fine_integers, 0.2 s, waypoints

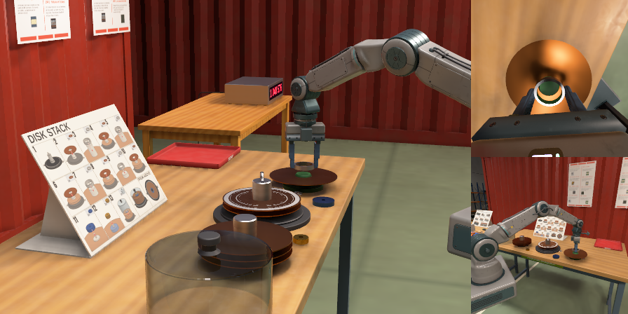R 735 53 72, 0 0 -100, -65 -76 0, 59. Base. Camera -495 1413 547, 73 -64 -24, -66 -75 0
73499,5310,7189,29435,-10923,9,5859,0,0,0

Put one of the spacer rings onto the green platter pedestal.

73508,5321,6474,29427,-10954,30,4863,6,0,-3
